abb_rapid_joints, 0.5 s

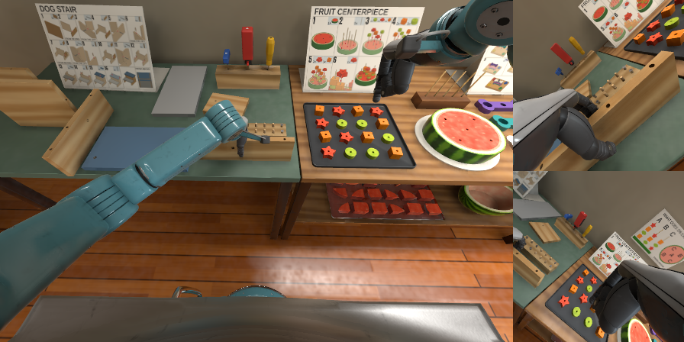R joints 75 52 -48 120 58 -98 53, 496 -240 1102, 0 0 -100, 100 0 0, 0, tips 21 44 80, 18 46 124, 6 44 75. L joints 51 13 -56 86 14 -80 53, 565 54 869, 0 0 -100, -100 1 0, 49, tips 15 -15 124, 21 -79 125, 4 -79 125. Torso joints 323. Base. Camera 133 1 1367, 56 1 -83, 2 -100 0
T_ROB_R: MoveAbsJ [75.5,51.6,-48.4,120.2,57.8,-98.1,53.4], vmax, fine, tool0;
T_ROB_R: g_MoveTo 0.0;
T_ROB_R: Set_thumb [20.8,43.9,80.5];
T_ROB_R: Set_index [17.6,45.7,123.7];
T_ROB_R: Set_middle [5.7,43.9,74.7];
T_ROB_L: MoveAbsJ [51.2,12.6,-55.8,86.5,13.7,-80.1,53.1], vmax, fine, tool0;
T_ROB_L: g_MoveTo 49.5;
T_ROB_L: Set_thumb [15.2,-14.6,124.4];
T_ROB_L: Set_index [21.0,-79.1,125.3];
T_ROB_L: Set_middle [4.1,-79.1,125.3];
Set_torso [323.4];
Set_base [0.0,0.0,0.0];

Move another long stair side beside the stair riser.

T_ROB_R: Set_thumb [20.9,44.1,80.2];
T_ROB_R: Set_index [16.8,47.7,124.2];
T_ROB_R: Set_middle [5.7,43.9,74.6];
T_ROB_L: g_MoveTo 33.8;
T_ROB_L: Set_thumb [15.4,-22.3,124.4];
T_ROB_L: Set_index [21.0,-69.9,125.4];
T_ROB_L: Set_middle [4.1,-69.7,125.3];
Set_base [0.0,0.1,0.0];
